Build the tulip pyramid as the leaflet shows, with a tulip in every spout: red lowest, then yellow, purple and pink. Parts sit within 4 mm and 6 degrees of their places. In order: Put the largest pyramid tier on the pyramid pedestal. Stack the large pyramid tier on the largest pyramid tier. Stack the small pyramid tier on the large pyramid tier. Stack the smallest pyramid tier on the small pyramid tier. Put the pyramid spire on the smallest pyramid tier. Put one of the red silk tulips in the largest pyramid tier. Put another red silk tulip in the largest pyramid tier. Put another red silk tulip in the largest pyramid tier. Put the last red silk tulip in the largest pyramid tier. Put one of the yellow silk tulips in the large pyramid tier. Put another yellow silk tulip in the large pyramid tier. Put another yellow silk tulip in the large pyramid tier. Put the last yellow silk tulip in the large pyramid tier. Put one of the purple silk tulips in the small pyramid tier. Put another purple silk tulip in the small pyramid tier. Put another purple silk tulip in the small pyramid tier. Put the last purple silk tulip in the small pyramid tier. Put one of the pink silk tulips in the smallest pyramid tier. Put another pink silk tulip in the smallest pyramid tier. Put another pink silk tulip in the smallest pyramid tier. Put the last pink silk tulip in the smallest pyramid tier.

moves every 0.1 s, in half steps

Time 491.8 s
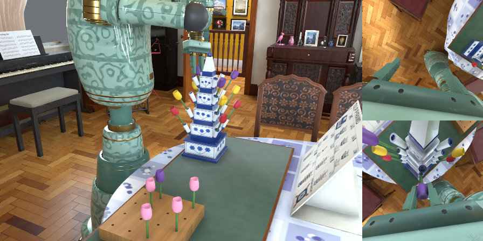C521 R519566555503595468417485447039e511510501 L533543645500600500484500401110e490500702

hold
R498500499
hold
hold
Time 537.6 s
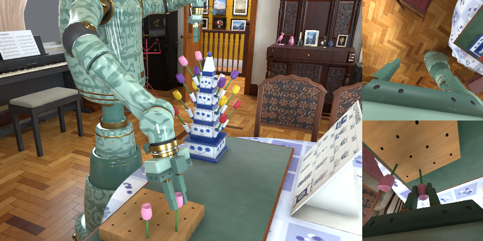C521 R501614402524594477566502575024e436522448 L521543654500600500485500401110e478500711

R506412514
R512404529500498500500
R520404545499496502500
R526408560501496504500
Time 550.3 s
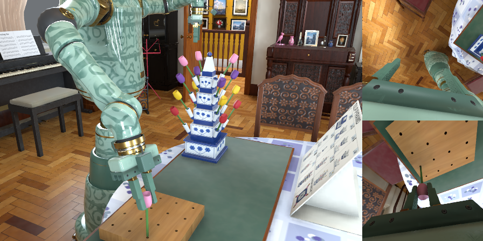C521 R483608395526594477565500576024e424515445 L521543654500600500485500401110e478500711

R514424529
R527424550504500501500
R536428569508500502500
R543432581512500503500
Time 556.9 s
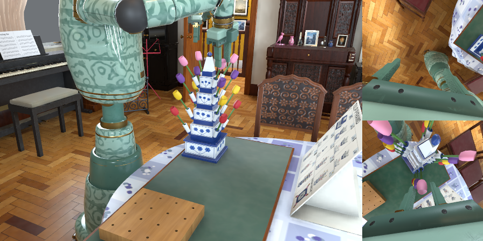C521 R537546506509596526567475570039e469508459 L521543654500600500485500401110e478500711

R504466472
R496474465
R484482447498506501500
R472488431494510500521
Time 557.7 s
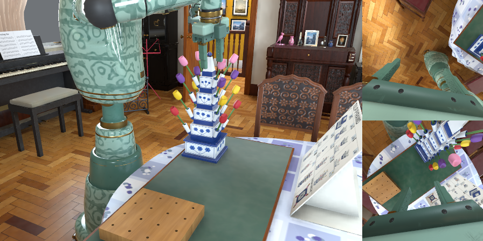C521 R524544479509598518572481567060e452505450 L521543654500600500485500401110e478500711

R436530440490492507500
R446526449491490508500
R457520460494492505500
R467514470497494503500
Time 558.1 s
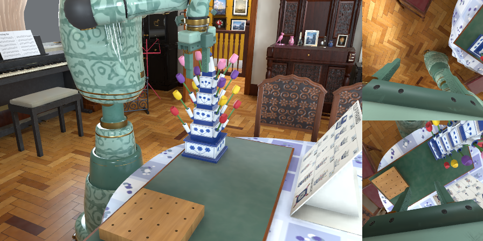C521 R513550469505599513568487572060e441505446 L521543654500600500485500401110e478500711

R478510481
R487506488
R493502494
R497500497
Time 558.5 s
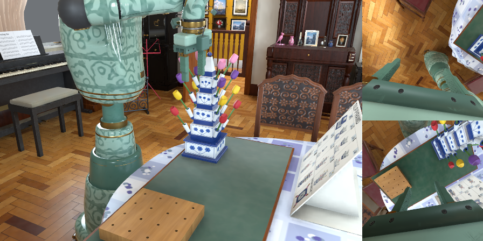C521 R511551467504599513568488572060e438505445 L521543654500600500485500401110e478500711

hold
hold
hold
hold
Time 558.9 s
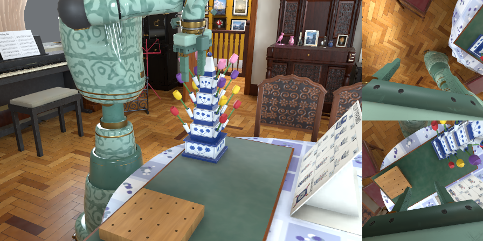C521 R511551467504599513568488572060e438505445 L521543654500600500485500401110e478500711

hold
hold
hold
hold
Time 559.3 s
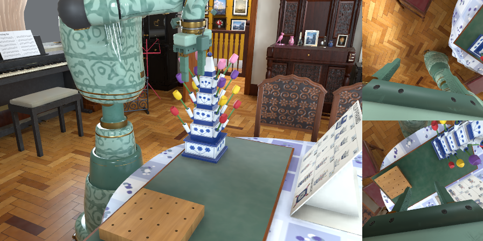C521 R511551467504599513568488572060e438505445 L521543654500600500485500401110e478500711

done
